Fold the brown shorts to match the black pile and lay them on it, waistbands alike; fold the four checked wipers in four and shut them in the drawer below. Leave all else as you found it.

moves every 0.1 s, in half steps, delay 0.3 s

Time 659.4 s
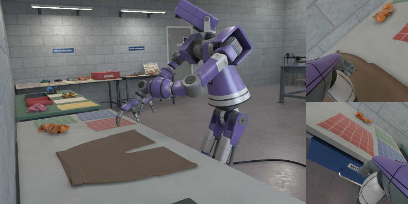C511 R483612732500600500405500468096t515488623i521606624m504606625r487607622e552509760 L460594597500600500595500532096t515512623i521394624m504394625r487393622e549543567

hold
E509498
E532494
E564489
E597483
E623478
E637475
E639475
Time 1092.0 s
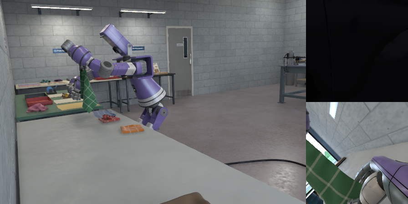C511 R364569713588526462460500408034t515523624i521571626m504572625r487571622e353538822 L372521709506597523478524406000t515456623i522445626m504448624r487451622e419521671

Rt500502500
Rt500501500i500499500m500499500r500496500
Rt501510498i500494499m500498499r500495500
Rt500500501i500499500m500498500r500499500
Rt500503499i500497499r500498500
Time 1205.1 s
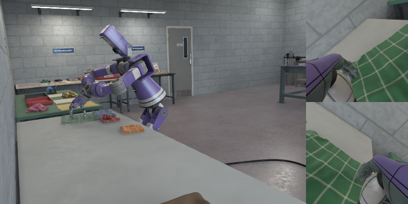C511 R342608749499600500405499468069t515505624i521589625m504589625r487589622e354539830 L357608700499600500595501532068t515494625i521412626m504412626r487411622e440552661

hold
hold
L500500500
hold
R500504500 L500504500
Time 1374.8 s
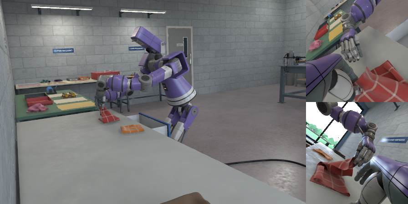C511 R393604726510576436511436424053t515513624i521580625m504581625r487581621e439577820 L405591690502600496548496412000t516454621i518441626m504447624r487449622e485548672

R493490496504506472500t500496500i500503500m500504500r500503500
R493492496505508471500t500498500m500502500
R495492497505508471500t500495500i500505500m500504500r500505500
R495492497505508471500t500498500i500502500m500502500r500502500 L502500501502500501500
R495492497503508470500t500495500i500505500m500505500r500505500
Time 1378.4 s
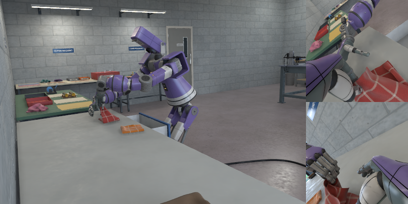C511 R395600711567531432429500430096t515488623i521606624m504606625r487607622e434574808 L405591690502600497548497412000t516454621i518441626m504447624r487449622e485548672

R519502478
R519502478
R517502477
R518502480
R512502486e497498501
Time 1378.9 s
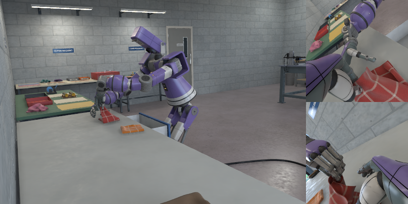C511 R400601704567531432429500430096t515488623i521606624m504606625r487607622e436575806 L405591690502600497548497412000t516454621i518441626m504447624r487449622e485548672

R510502490e495496502
hold
hold
hold
hold
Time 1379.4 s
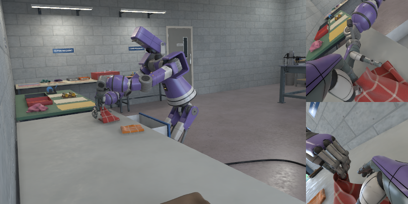C511 R404602700567531432429500430096t515488623i521606624m504606625r487607622e436575806 L405591690502600497548497412000t516454621i518441626m504447624r487449622e485548672

hold
R502500501t500503501i500497501m500497500r500497500
R504498502t500509502m500499500r500494500
R503498504t500520504i500492503m500495501
R503500504t500505500i500495500m500496500
R503502504i500498500m500496500r500496500
R503500504t500496498i501499498m500497499r500495500e496494507
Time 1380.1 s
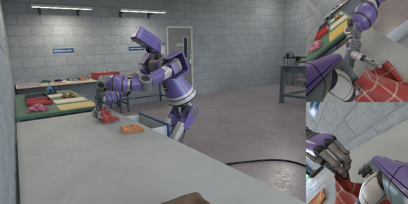C511 R404601700567531432429500430089t515498626i521601626m504604626r488601622e436575806 L405591690501600497548497412000t516454621i518441626m504447624r487449622e485548672

R503500504t500501499i501498498m500496499r500495500
R503500504t500505500i500495498m500495500r500495500
R503500504i500498499m500494500r500495500
R503498504t500506500i500495500m500495500r500495500
R503500504i500495500m500495500r500495500
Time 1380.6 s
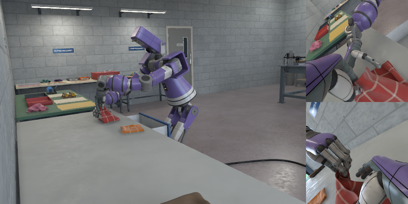C511 R405602701567531432429500430079t515501624i521593625m504597625r488595622e435575808 L405591690501600497548497412000t516454621i518441626m504447624r487449622e485548672

R503500504t500505500i500494500m500495500r500495500
R500500504t500505500i500495500m500495500r500495500
R500500504t500505500i500494500m500495500r500495500
R503500504t500504500m500495500r500495500
R503500504t500504500i500495500m500495500r500495500
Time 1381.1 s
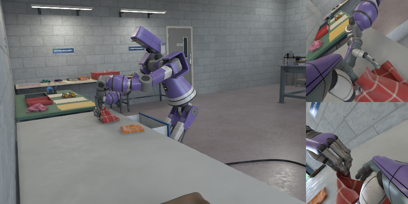C511 R405601702567531432429500430063t515508624i521585625m504588625r488587622e435575809 L405591690501600497548497412000t516454621i518441626m504447624r487449622e485548672

R503500504t500504500i500496500m500495500r500495500
R503500504t500504500i500495500m500495500r500495500
R503500504t500504500i500495500m500495500r500495500e496496507
R503500504t500504500i500495500m500495500r500495500e496494507
R503500504t500504500i500496500m500495500r500495500
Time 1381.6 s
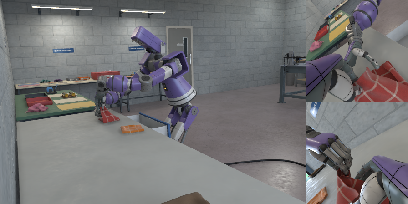C511 R406601703567531432429500430049t515515624i521577625m504580625r488579622e436575811 L405591690501600497548497412000t516454621i518441626m504447624r487449622e485548672

R503500504t500506500i500496500m500495500r500495500
R503500504t500504500i500496500m500495500r500495500
R502500505t500506500i500496500m500495500r500495500
Ri500496500m500495500r500495500
R501500503t500506500i500496500m500495500r500495500
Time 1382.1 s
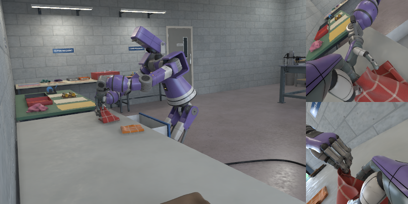C511 R407601704567531432429500430035t515522624i521570625m504572625r488570622e435574812 L405591690501600497548497412000t516454621i518441626m504447624r487449622e485548672

R503500504i500496500m500495500r500495500
R503500504t500506500i500496500m500495500r500495500
R503498504i500495500m500495500r500495500
Rt500504500i500495500m499495500r500495500
R503500504t500504500i500495500m499495500r500495500
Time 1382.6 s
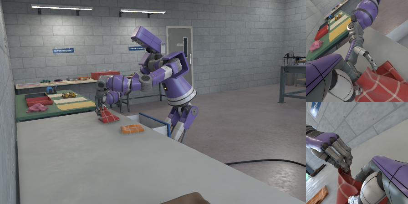C511 R407601705567531432429500430020t515529624i521564625m505564625r488562622e436574814 L405591690502600497548497412000t516454621i518441626m504447624r487449622e485548672

Rt500505500i500494500m500495500r500495500
R501502503t500505500i500494500m500494500r500495500
R499500502t500505500i500494500m500495500r500495500
Rt500505500i500493500m500494500r500495500
Rt500505500i500493499m500494500r500495500
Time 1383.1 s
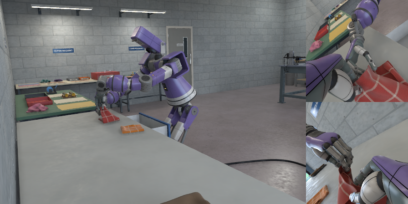C511 R408601706567531432429500430005t515536625i521556626m504556626r488554622e436574815 L405591690501600497548497412000t516454621i518441626m504447624r487449622e485548672

Rt500506500i500492498m500494500r500496500
Rt500508499
Rt500509497i499492497m501497498
Rt502523491i498484494m501492496
Rt503535483i497477490m501489494
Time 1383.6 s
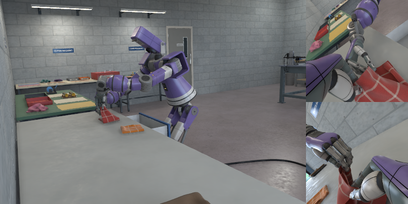C511 R408601706567531432429500430000t515538626i522553626m504549627r488547622e436574815 L405591690502600497548497412000t516454621i518441626m504447624r487449622e485548672

Rt504538480i495475488m501488493
hold
Rt504538480
hold
hold
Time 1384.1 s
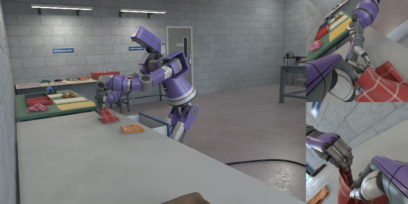C511 R408601706567531432429500430000t516540625i522552626m504545625r488547622e436574815 L405591690502600497548497412000t517454621i518441626m504447624r487449622e485548672

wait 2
R503500504499504497500e498496512 L499500502
R507500508499506497500e496492523 L498502508
R508500514498510499500e501494532 L499504513
R512500516498514499500e504494539 L499506515
R514502517498516499500e506496540 L499508518
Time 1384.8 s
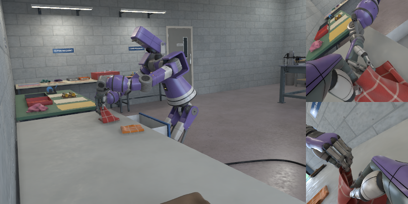C511 R408601707566530431427500431000t516541625i523552626m505546625r488547622e435573817 L405591690502600497548497412000t517454621i518440626m504447624r487449622e485548672

R514502517498516499500e509498537 L498508520
R515502518499516497500t504538480e511498534 L498510520
R514500517496516498500e512498532 L498508520
R513502514496516498500 L498510520
R514502512498516499500 L498512517
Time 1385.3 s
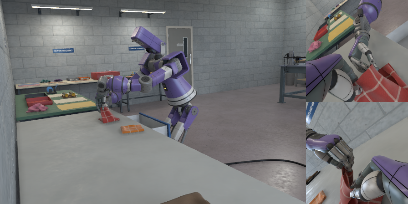C511 R411601710556529422419500442000t516540625i523551626m505546625r488547622e437572827 L404593695502600497548496412000t517454621i518441626m504447624r487449622e485550673

R512502511498514499500 L499512515
R513504509498514499500 L500514516502500501500
R513502509498514499500 L500514516
R513502509496514498500 L499514515502500501500
R511504508496514498500 L499514515502500501500
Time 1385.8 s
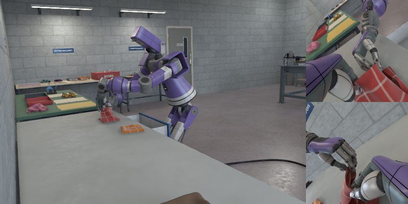C511 R414602714544527414411500454000t516540625i523551626m505546625r488547622e440572834 L404596700501600497548497412000t517454621i518441626m504447624r487449622e485552675

R511504508498514499500 L499516515502500501500
R512504507498512499500e525518509 L499516515504500502500
R511502504498512499500e530524507 L498516512
R511502504498514499500e528522506 L498518512
R511500504497512501500 L497516510
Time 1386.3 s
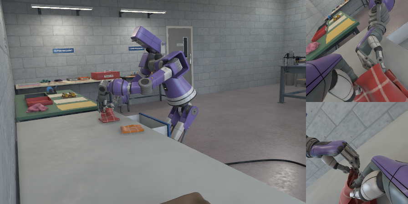C511 R416603716532525409406501467000t516541625i522551626m505546625r488547622e445576837 L404600704501600499548499412000t517454621i518441626m504447624r487449622e485555676

R510500503499510502500 L495516509i502524490
R511500501500510500500 L496518507
R510500499498508499500e523516499 L497516505
R508498498497504501500e524518497 L496512503t501476487m500507497
R507498499e513510501 Lr500501500
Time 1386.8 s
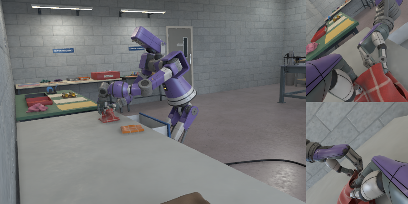C511 R417604717521525405402501478000t516541625i522552626m505546625r488547622e451580838 L403604708501600500548500412000t518454621i519440626m504448624r487449622e484557678

Re504504500
Lt500476487
Li499526489
hold
hold
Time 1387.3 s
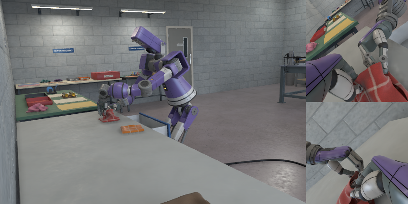C511 R418604718517524405402501482000t516541625i522552626m505546625r488547622e454582838 L403606709501600500547500412000t519453621i520439627m504450623r487450622e484557679

Lt500476487r500501500
hold
hold
Lm501506497
hold
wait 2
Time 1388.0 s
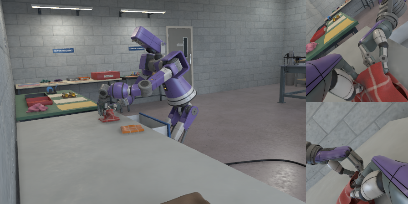C511 R418604718517524405402501482000t516541625i522552626m505546625r488547622e454582838 L403606708501600500548500412000t520452621i523439627m504451623r487451622e484557679

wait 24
R500500500500500500500
hold
hold
L498502499
R500500500500500500500
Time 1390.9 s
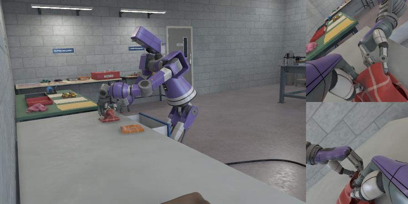C511 R417604718517525405401501483000t516541625i522552626m505546625r488547622e454582838 L403606708500600500548500412000t520452621i523439627m505451623r487451622e484557679

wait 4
Rt503534483i496478490m500492496r500501500
Rt501517492i498491496m499502499r499507500
Rt500498498i499507500m500512501r500512500
Rt499490499i499509499m500517501r500514500
Rt499488500i499512500m501515501r501508500
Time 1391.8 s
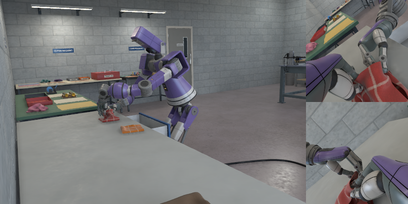C511 R417605718516525405401501483000t516541625i522552626m504546625r488548622e454581838 L403606708500600500548500412000t520452621i523439627m505451623r487451622e484557679

Ri499507499m500507500r500505500
Rt500497500i500501499m500501500
hold
Rt500501500i500499500m500499500
hold
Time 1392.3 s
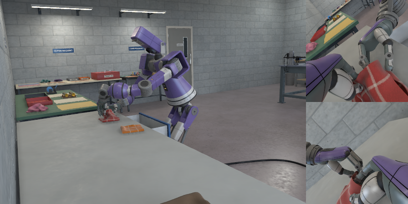C511 R417604718517525405401501483019t515530624i521564625m504564625r488562622e454582838 L403607708500600500548500412000t520452621i523439627m505451623r487451622e484557679

hold
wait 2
R505496503500498500500
R511494508t500499500
R511496517497498501500e520504518
R505498523m500501500r500501500e525506521
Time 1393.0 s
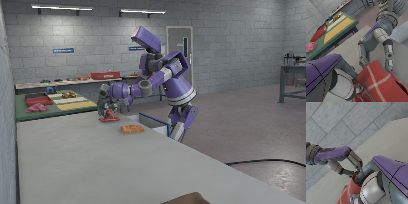C511 R418604718517525405402501482017t515531624i521563625m504563625r487563622e454581838 L403607708500600500548500412000t520452621i523439627m505451623r487451622e484557679

R502500529500500500500e524502522
R500500530t500499500i500501500r500501500e522498521
R496498528e519498520
R492498527i500502500m500501500r500501500e514496519
R489498528
